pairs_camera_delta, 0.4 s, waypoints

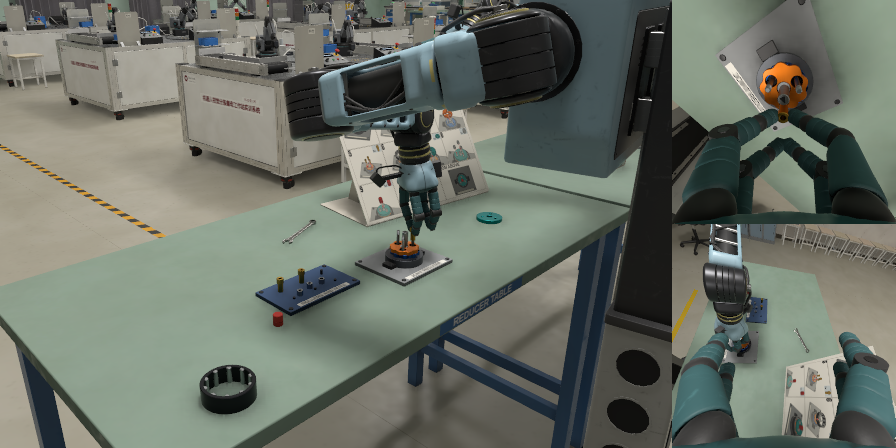R 189 -311 1261, -69 70 -19, -64 -47 61, 112, tips 19 -66 131, 19 66 131, -19 66 131, -19 -66 131. L 170 2 1192, 14 92 37, -24 -33 91, 7, tips 18 10 130, 19 -12 130, -19 -5 131, -19 5 131. Base. Camera 525, -1 -93 -37

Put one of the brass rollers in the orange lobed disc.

R: position x=+0 y=+0 z=+0 ring ring_x=+0 ring_y=+0 ring_z=+0 | L: position x=+0 y=+11 z=+4 rotation rx=+0.4 ry=+0.3 rz=+0.1 grip=-7 thumb thumb_x=+0 thumb_y=-15 thumb_z=-6 index index_x=+0 index_y=+24 index_z=-13 middle middle_x=+0 middle_y=+24 middle_z=-15 ring ring_x=+0 ring_y=-24 ring_z=-15 | base forward=+0 left=+0 turn_left=+0.0
